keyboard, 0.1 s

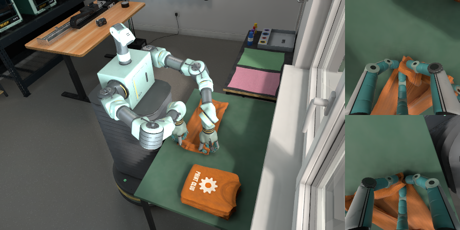R -52 1080 940, 0 100 -1, -9 1 100, 17, tips 0 -19 143, 14 8 143, -13 8 143. L 97 1079 869, 0 100 -1, -81 -1 -58, 17, tips 0 18 144, 14 -8 144, -13 -8 143. Base. Camera 1094, -6 68 73, 100 9 0

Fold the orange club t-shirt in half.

R> x2 thumb 0 1 0 index -1 0 0 middle 1 0 0 L> a1 x5
